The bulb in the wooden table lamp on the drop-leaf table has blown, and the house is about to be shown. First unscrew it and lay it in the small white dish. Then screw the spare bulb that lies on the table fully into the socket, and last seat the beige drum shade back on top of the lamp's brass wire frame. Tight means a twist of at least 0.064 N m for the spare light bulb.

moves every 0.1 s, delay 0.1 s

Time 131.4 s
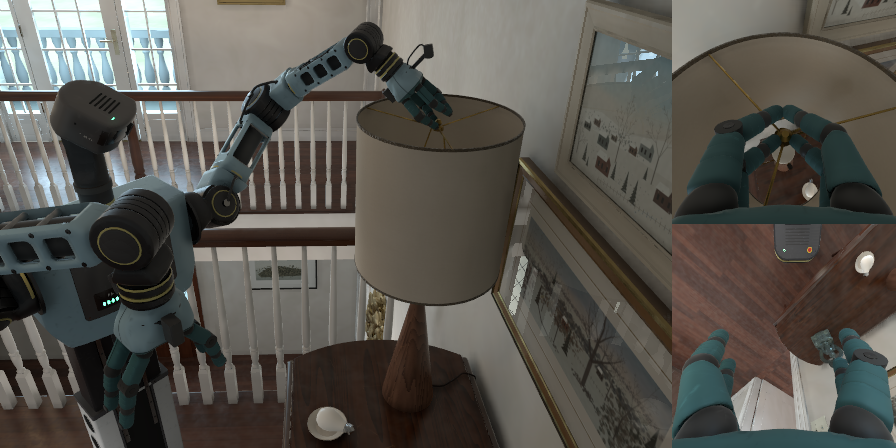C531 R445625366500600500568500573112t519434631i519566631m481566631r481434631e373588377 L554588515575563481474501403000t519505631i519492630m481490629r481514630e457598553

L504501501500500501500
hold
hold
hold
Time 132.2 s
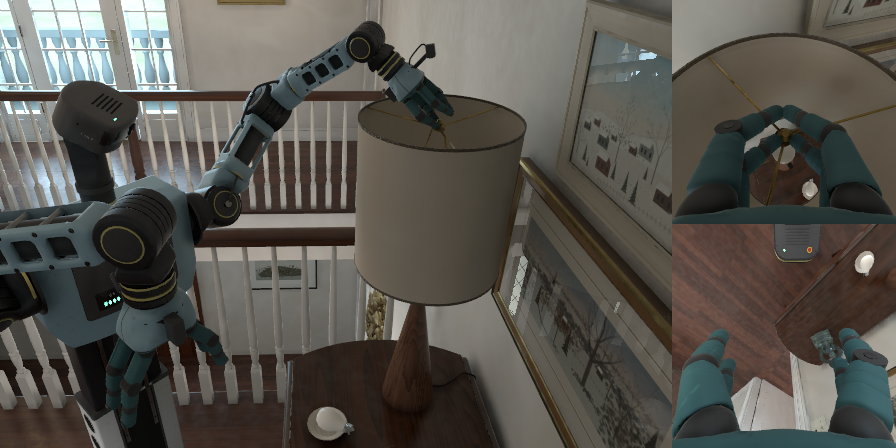C531 R446625366500600500568500573112t519434631i519566631m481566631r481434631e373588377 L554588515575564481474501403000t519505631i519492630m481490630r481514631e457597553

hold
hold
hold
hold
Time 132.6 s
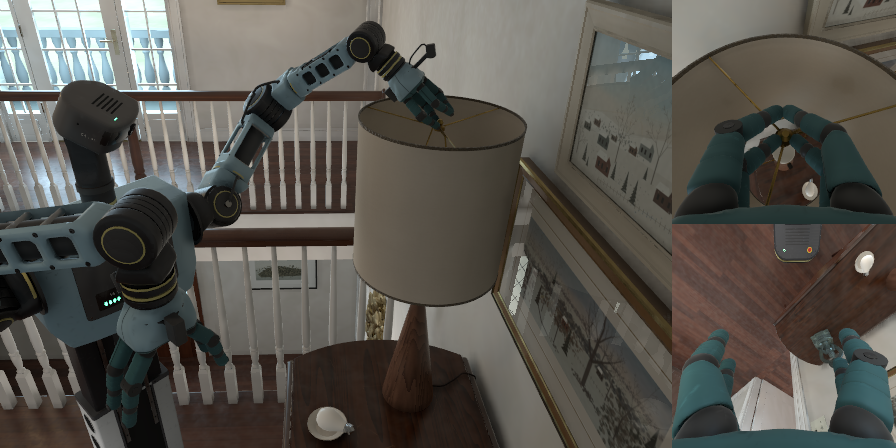C531 R446625366500600500568500573112t519434631i519566631m481566631r481434631e373588377 L555588515575564481474501403000t519505631i519492630m481490630r481514631e457597553

hold
hold
hold
hold
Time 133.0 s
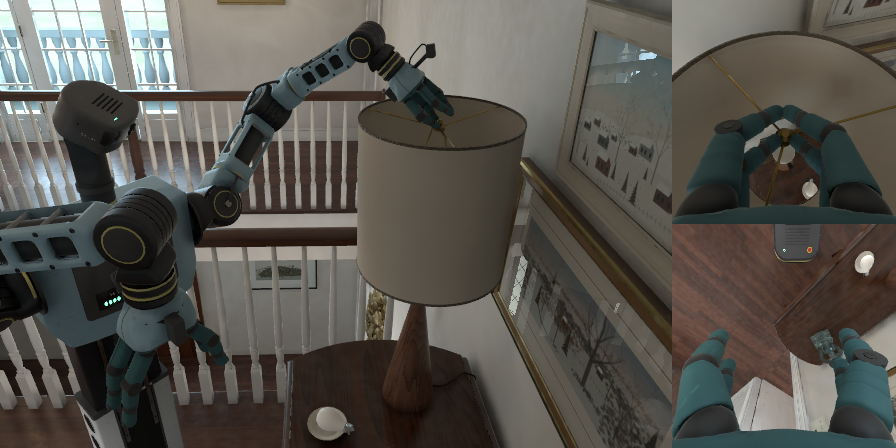C531 R446625366500600500568500573112t519434631i519566631m481566631r481434631e373588377 L555588515575564481474501403000t519505631i519492630m481490630r481514631e457597553

hold
hold
hold
L499500500
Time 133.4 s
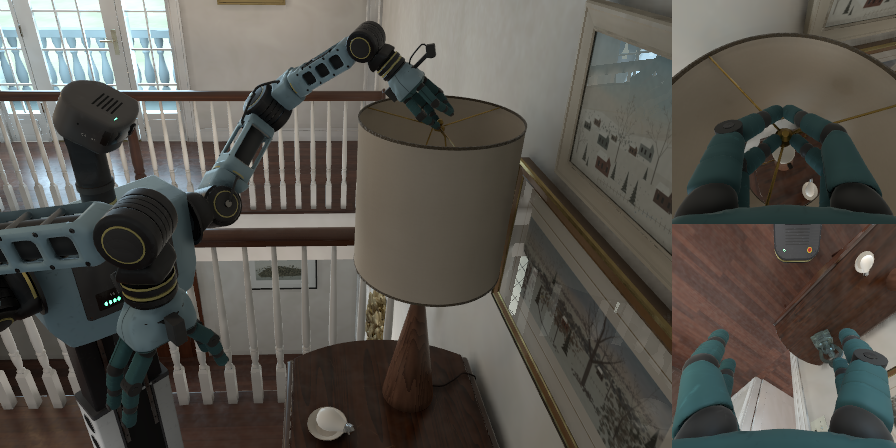C531 R446625366500600500568500573112t519434631i519566631m481566631r481434631e373588377 L555588515575564481474501403000t519505631i519492630m481490630r481514631e457597553

hold
hold
hold
hold
